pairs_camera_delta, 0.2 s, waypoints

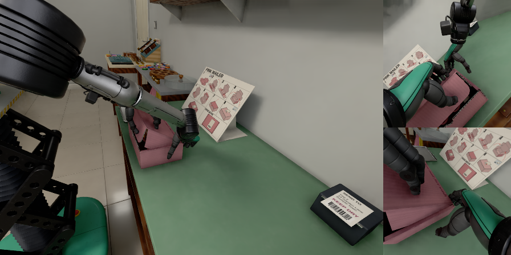R -58 79 661, -40 73 56, 39 -42 82, 84, tips 15 -2 124, 21 97 125, 4 96 125, -13 96 122, -27 97 106. L -159 0 628, 21 84 50, -97 25 -1, 56, tips 18 -8 125, 21 -80 126, 4 -78 125, -12 -74 122, -27 -76 109. Base. Camera 457, 9 -87 -49

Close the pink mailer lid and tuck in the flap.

R: position x=+0 y=+0 z=+0 rotation rx=+0.0 ry=-0.2 rz=+0.0 grip=-2 thumb thumb_x=+0 thumb_y=+0 thumb_z=+0 index index_x=+1 index_y=-3 index_z=+1 middle middle_x=+0 middle_y=+0 middle_z=+0 ring ring_x=+0 ring_y=+0 ring_z=+0 little little_x=+0 little_y=+0 little_z=+0 | L: position x=-4 y=+17 z=+11 rotation rx=+0.3 ry=+0.2 rz=-0.3 grip=-14 thumb thumb_x=-4 thumb_y=-4 thumb_z=+0 index index_x=+0 index_y=+2 index_z=+0 middle middle_x=+0 middle_y=+0 middle_z=+1 ring ring_x=+0 ring_y=-1 ring_z=+0 little little_x=+0 little_y=+0 little_z=+0 | base forward=+0 left=+0 turn_left=+0.0
